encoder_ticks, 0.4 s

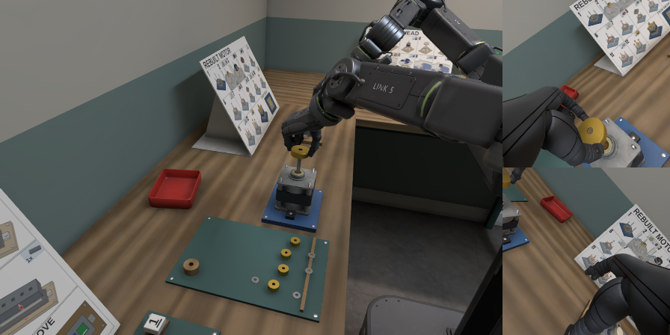R joints 132 47 -115 129 80 -65 75, 452 -118 173, 0 0 -100, 98 18 0, 81, tips 13 -11 103, 20 88 105, 6 90 105, -8 34 56, -18 33 50. L joints 126 54 -119 119 85 -49 59, 503 140 155, -5 -20 -98, -97 24 0, 21, tips 13 -17 104, 12 -63 105, 6 -38 53, -9 -36 47, -18 -35 43. Torso joints 641. Base. Camera 438 774 482, 23 -83 -51, -96 -27 2
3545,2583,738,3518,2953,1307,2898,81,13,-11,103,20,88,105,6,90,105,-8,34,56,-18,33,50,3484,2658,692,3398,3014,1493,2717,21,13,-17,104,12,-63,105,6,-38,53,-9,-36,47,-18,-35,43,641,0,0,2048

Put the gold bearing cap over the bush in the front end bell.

3547,2583,739,3517,2956,1306,2896,81,13,-11,103,20,89,104,6,90,105,-8,34,56,-18,33,49,3483,2653,665,3406,2988,1517,2739,6,13,-28,102,14,-52,103,6,-37,53,-8,-35,47,-18,-35,43,640,0,0,2048
